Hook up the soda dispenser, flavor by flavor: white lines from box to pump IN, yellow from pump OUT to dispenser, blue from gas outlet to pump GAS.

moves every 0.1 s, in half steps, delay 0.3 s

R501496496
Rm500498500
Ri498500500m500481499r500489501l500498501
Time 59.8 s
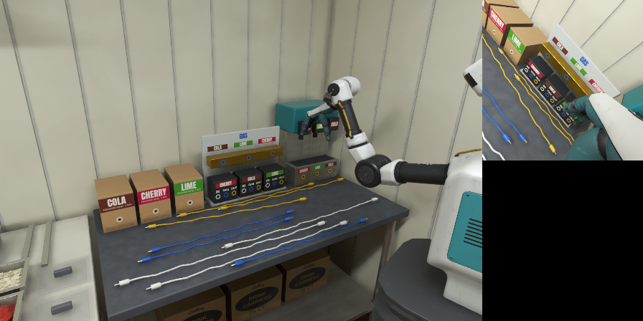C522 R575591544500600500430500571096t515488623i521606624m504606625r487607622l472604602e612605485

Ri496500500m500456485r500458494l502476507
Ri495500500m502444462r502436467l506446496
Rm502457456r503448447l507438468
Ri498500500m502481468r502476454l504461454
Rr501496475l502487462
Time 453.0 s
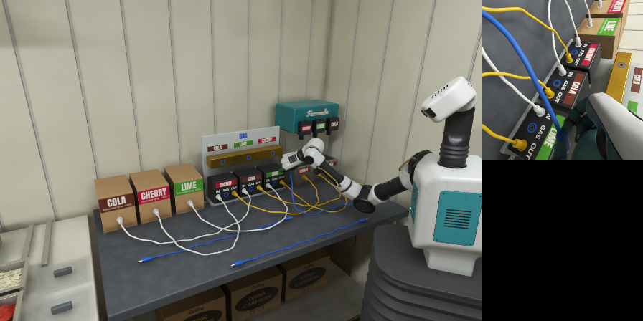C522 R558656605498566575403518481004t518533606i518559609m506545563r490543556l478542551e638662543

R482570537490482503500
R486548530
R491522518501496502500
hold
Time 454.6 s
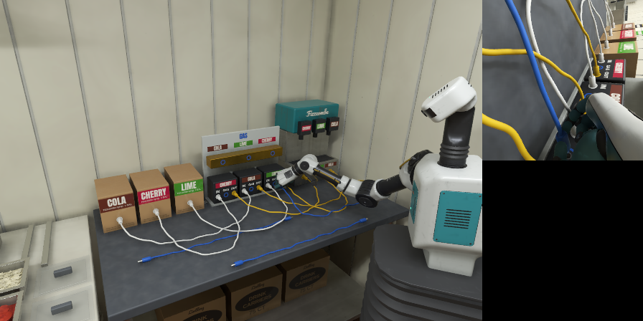C522 R551683617477575562412511454004t518533606i518559609m506545563r490543556l478542551e640658548

R495496506
R496496508
R498496507
R497496505
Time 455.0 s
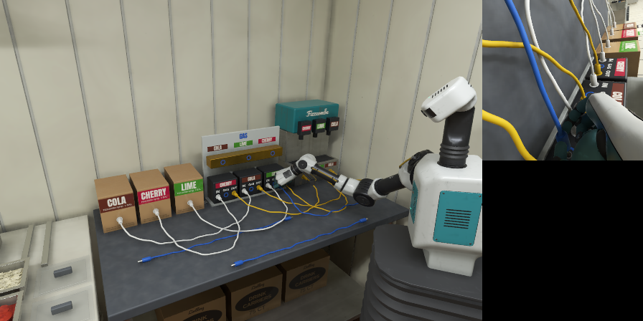C522 R550684618477576561412511454004t518533606i518559609m506545563r490543556l478542551e638657548

R497496505
R498496507
R498496507
R498496507
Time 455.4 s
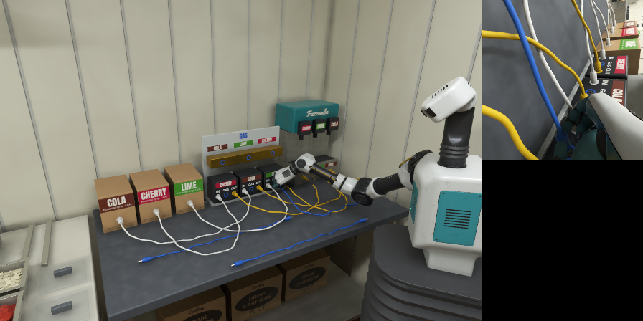C522 R549684620477576561412511454004t518533606i518559609m506545563r490543556l478542551e636656548

R497496509
R497496509
R501496497
R504498492500500500500
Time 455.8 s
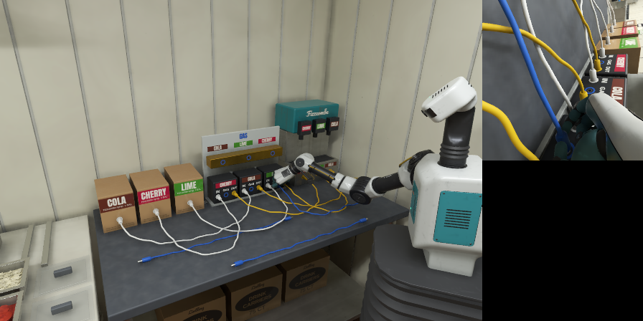C522 R549684621477576561412511453004t518533606i518559609m506545563r490543556l478542551e634655549

hold
hold
hold
hold
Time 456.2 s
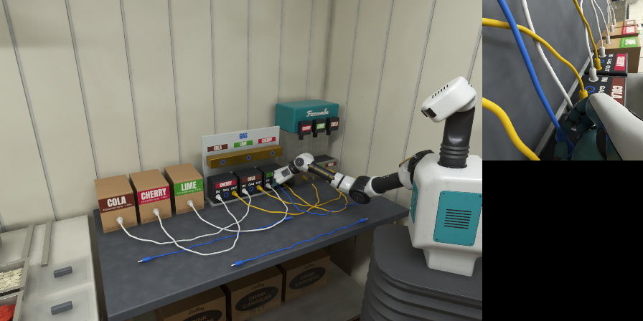C522 R548684622477575561412511453004t517533606i518559610m506545563r490543556l478542551e633654549

hold
hold
R501494502505498503500
R498494507510498505500
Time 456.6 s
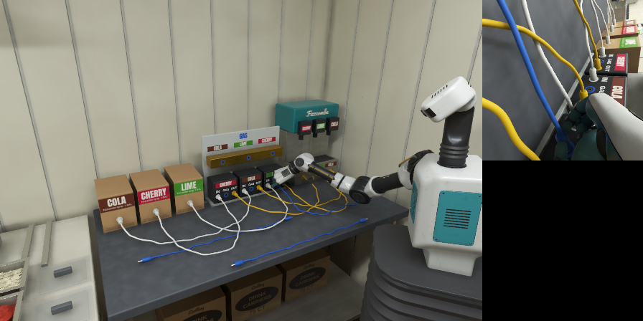C522 R548684622477576561412511453004t517534606i518559610m506545563r490543556l478542551e634654549

R495494512513498507500
R494494514513500507500
R493494519
R492494521
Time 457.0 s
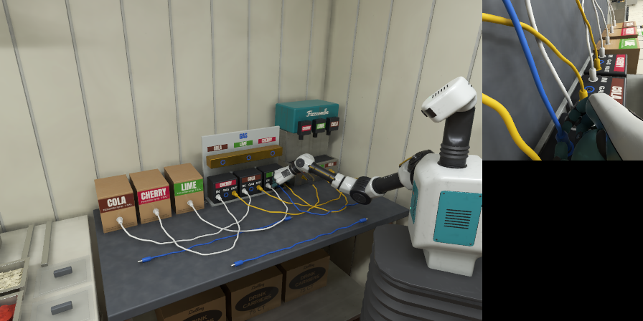C522 R548684623475573564413511453004t517533606i518559610m506545563r490543556l478542551e634655549

hold
Rt501518491
hold
hold
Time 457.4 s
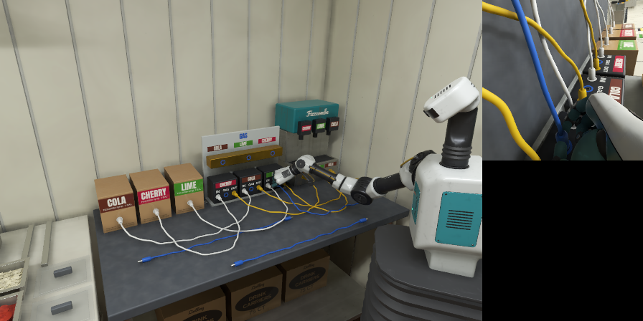C522 R548683623473570566413511452004t518533606i519559609m506545563r490543556l478542551e634655548

R497496509
R501498502
R502498499
hold
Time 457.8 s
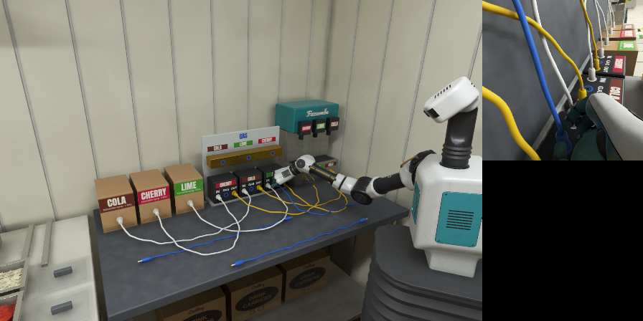C522 R548683623473570566413511452004t518533606i519559609m506545563r490543556l478542551e634655548

hold
hold
R501496497500500500500
hold
hold
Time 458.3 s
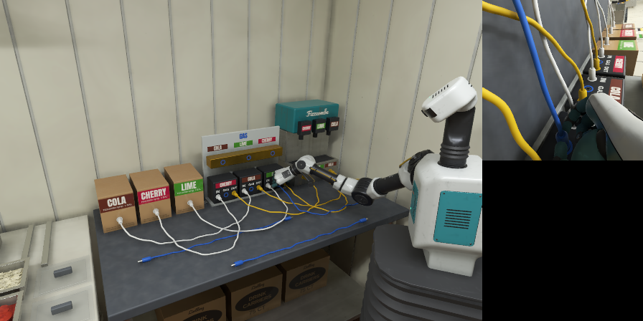C522 R548684623473569567413511453004t518534606i518559610m506545563r490543556l478542551e636656548

hold
hold
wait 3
Rt502513494i503486492
Rt501504498i501496498
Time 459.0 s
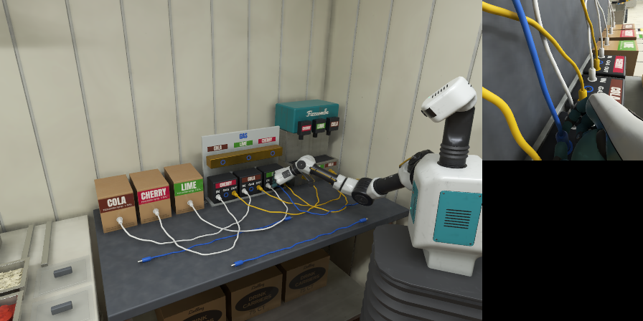C522 R548684623473570566413511452004t517534606i518559610m506545563r490543556l478542551e636656548

Rt500498500i498501500
Rt499496500i495504500
Rt500494500i498506499m500500501
Rt500492501i498508498m500499505r500500503l500500503
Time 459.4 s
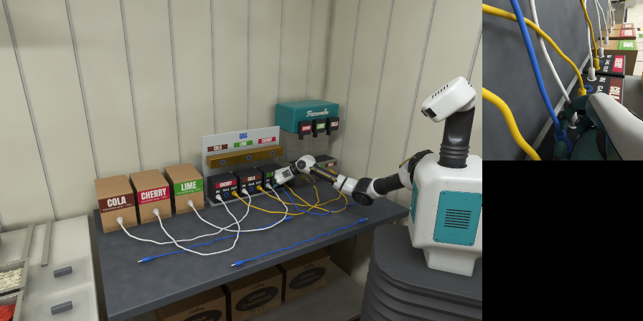C522 R548683623473570566413511453004t518534606i522559610m506545563r490543556l478542551e636656548

Rt500492502i498508498m500498507r500498506l501498505
R499496498t501493501i498507499m500498508r500499504l500499503
Ri498506500m500500506r500498505l501498505
Rr500498504
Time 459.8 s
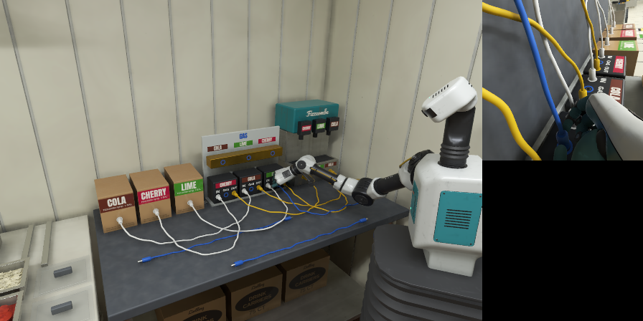C522 R548683623473570567413511452011t516528606i518563608m506544566r490543558l478542552e636656548

Rt502498500i498506501
Rt502499500i498506502m500500501r500500502l500500502
Rt502500500m500500501r500500502
R497498497t502500500
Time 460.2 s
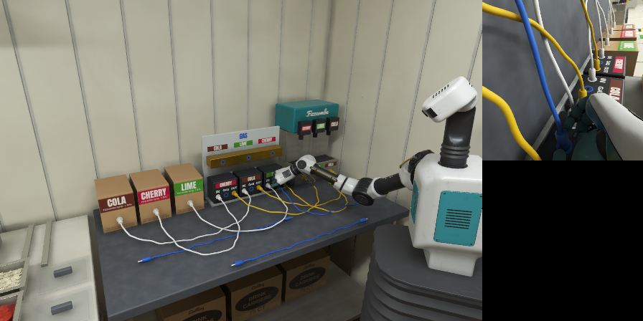C522 R549683623473569567413512452016t516524606i518565606m506544573r490540564l479539558e637656548

Rt502500500i498505502
R499500490t502500500i498505502
R502502480501504502500t502501500
R506504473i498505502
R508504472t500501501i498504502
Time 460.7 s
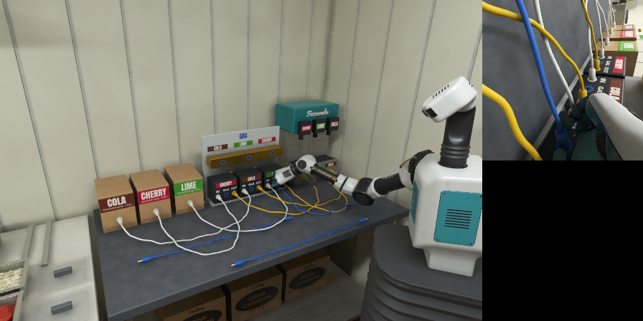C522 R549683623473569567413512452015t517525606i518566607m506544574r490540566l478539560e637656548

R507500477t499503501
Ri499501501
hold
Ri499500500
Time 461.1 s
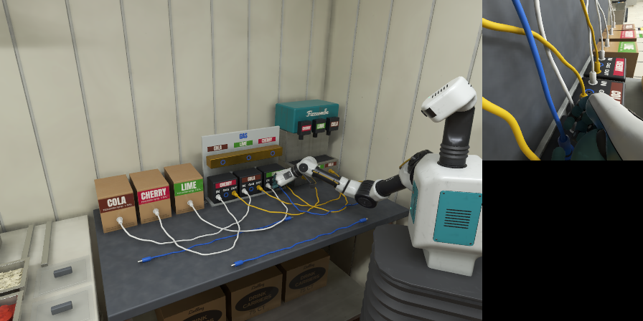C522 R550684620473569567412511454016t518525606i517568609m506544574r490540566l478539560e640659547

R499498496t500503500i501494499
Ri501493499
Ri501493499
Rt500502499i501494499
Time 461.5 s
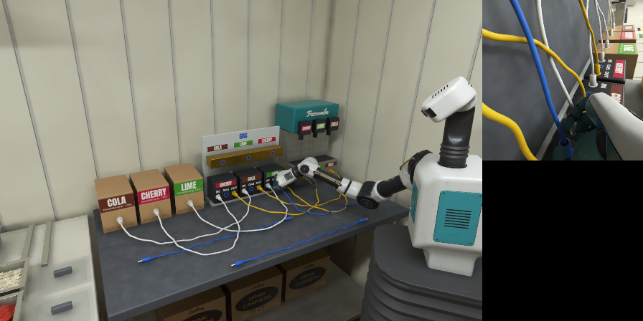C522 R550684618473569567412511454013t517528607i517568609m506544574r490540566l478539560e641660547

Rt500502500i501494500
Rt500502500i501494500
Rt500503500i501495500
Rt500503500i501494499
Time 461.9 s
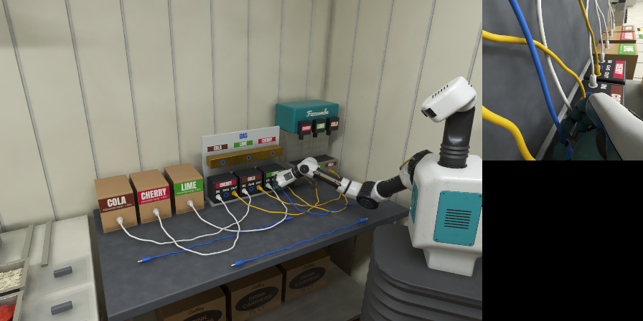C522 R550685618473569567412511454006t518531607i518561608m506544574r490540566l478539560e641660547

Rt500504500i500495499
Ri500495499
Rt500504500i501495499
Rt500500499i500499499
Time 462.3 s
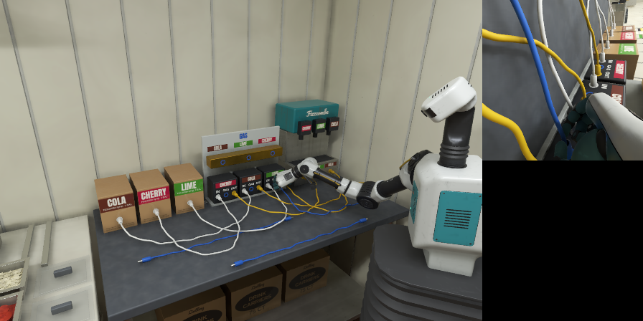C522 R550685618473569567412511454000t517534607i519554608m506544574r490540566l478539560e641660547

Rt501507496i502492495m500500499r500501498l501500499
Rt502514492i503486490m500500497r500500497l501500497
Rt502519489i503482487
Ri502483488m500500497r500500497
Rm500500497r500500497l501500498
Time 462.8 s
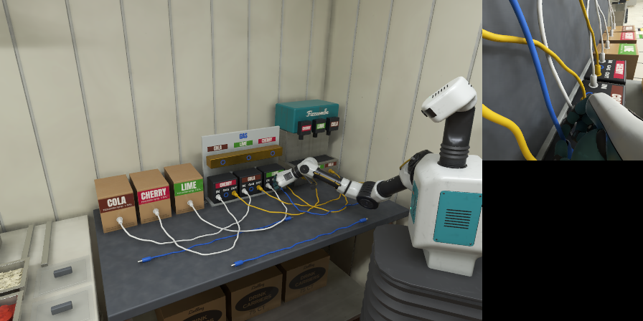C522 R550685618473569567412511454000t518535607i520552608m506544573r490540565l479539559e641660547

Rm500500497l501500498
Rm500500497r500500497l500500498
Rm500500497l500500498
R500494500m500500497r500501497l500500498
R497494505m500500497r500501497l500501498
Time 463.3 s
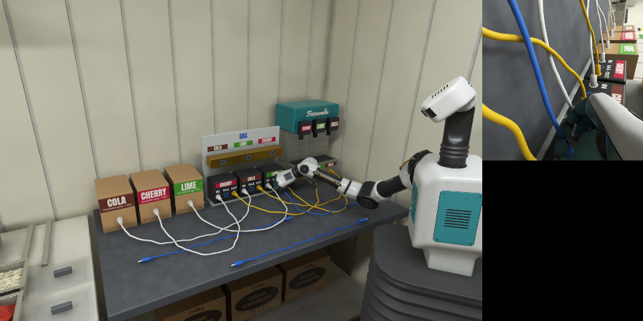C522 R550685618473569567412511454000t518536606i519552608m506544569r490540561l479539555e641660547

R495494510t502518490m500500497l500501498
R493494513m500501498r500501498
R492494515m500501498l500501499
R493494517r500501499l500501499
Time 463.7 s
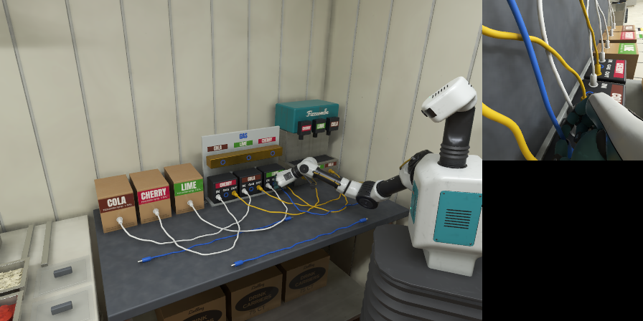C522 R550685619473569567412511454000t518536606i519552608m507544565r490541558l479540553e641659547

R492494515r499502499
hold
Ri503484490
R497494509
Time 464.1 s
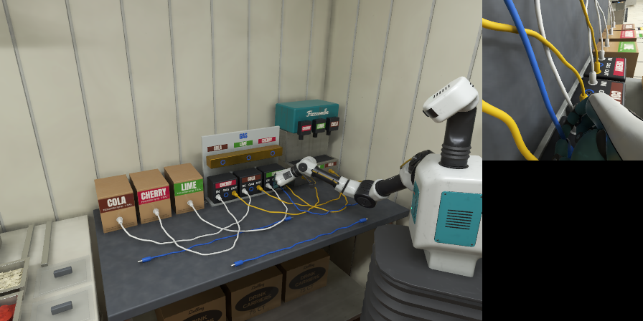C522 R549684620473569567412511454000t518536605i520552607m507545563r490542556l478541551e638658547

hold
hold
R499494503
R503494497t501517491
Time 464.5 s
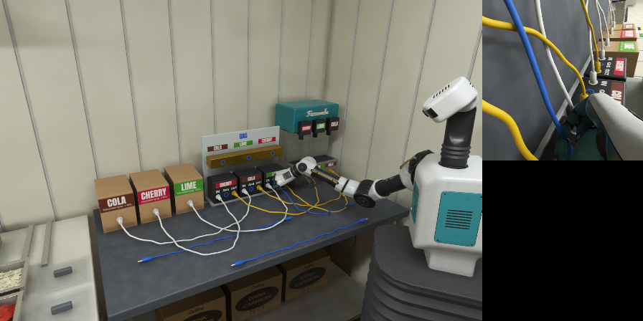C522 R549685620473569567412511454000t518536605i519552607m507545562r490543556l478541551e638658547

R503494495t501511495i502491494m500499503r500499502l500499501
Rt500501499i500503499m500499506r500499504l501499503
Rt499493502i498513500m500499510r501497507l501498507
Rt499491501i498514500r500498508
Rt499490502i498513501
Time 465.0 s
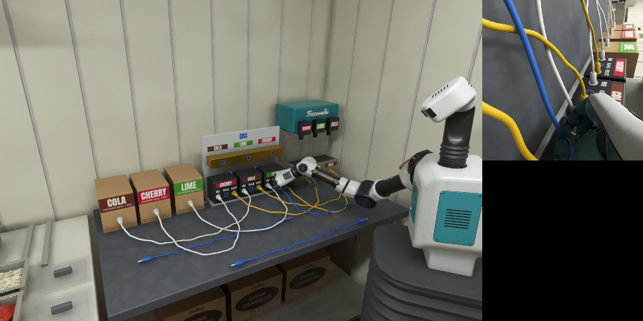C522 R549685620473569567412511454000t518536606i519552607m507544564r490542557l478541551e639659547

Rt500496500i499509501m500500502l500500502
Ri499507501m500500502l500500502
R500492494t500501500
R503474484500498500500t500501500
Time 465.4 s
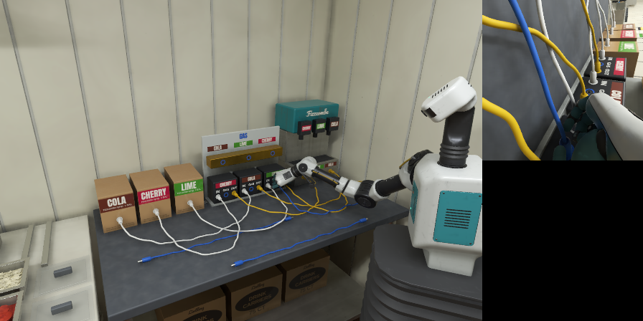C522 R549684621473569567412511454012t517527607i518565607m507544573r490540565l479539558e639658547

R505452469497494499500
R496438447494482494500i499502501
R483442428490472488500i500497500
R467456416489466487500i500495500
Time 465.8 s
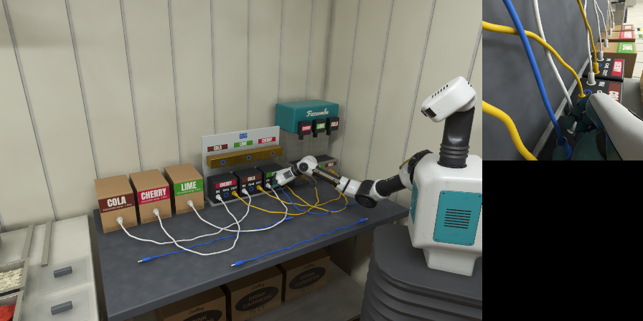C522 R549682619473569567413511453014t517528607i517570608m507543574r490540566l478539560e640658548

R458472415489466487500i501496500
R460486427491472490500
R470492445494482494500i500499500
R485496465497490497500
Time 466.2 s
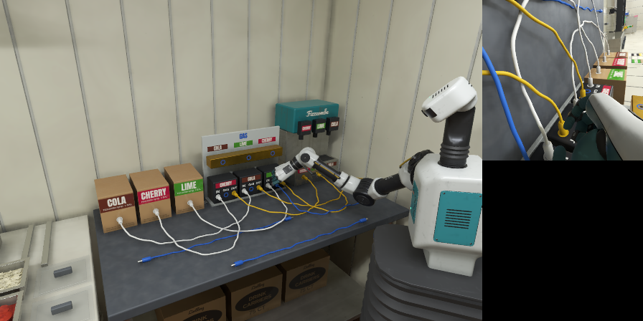C522 R545673605467575557423514437013t517528607i517567608m507543574r490540566l478539560e638657548

hold
hold
hold
hold
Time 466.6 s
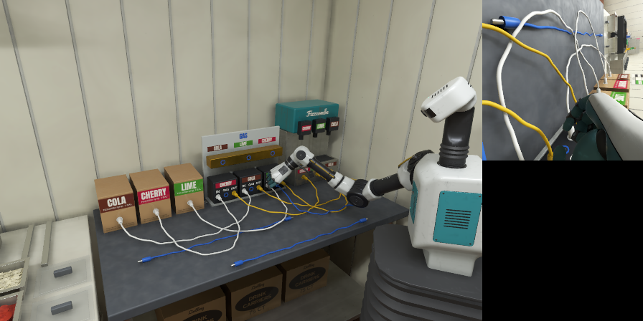C522 R539672595464578551432515428012t517528607i517566608m507543574r490540566l478539560e630657545

hold
B501501500
B505506498
B510512496
B515518495
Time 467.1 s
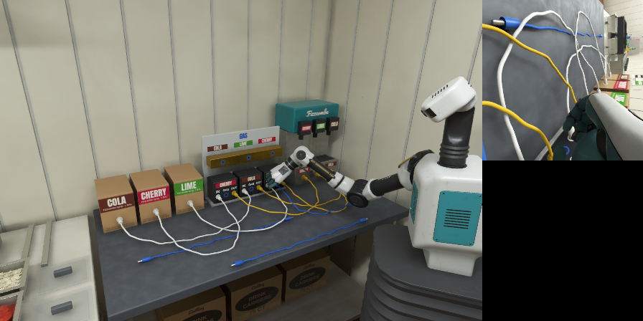C522 R540672595463578550432514428012t517528607i517566608m507543574r490540566l478539560e630657545

B520525494
B525531492
B530536490
B533540488
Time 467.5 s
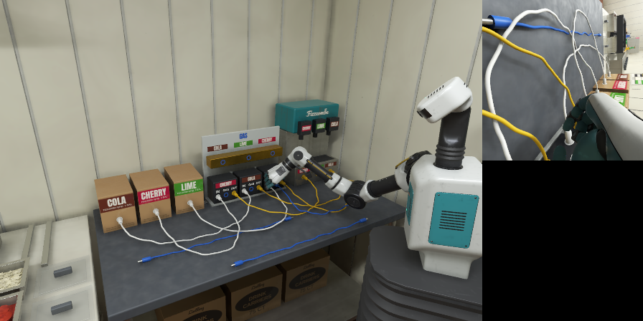C522 R535672593464578551431514429012t517528607i517566608m507543574r490540566l478539560e625657542

B536543487
B540548486
B542550486
B544553486
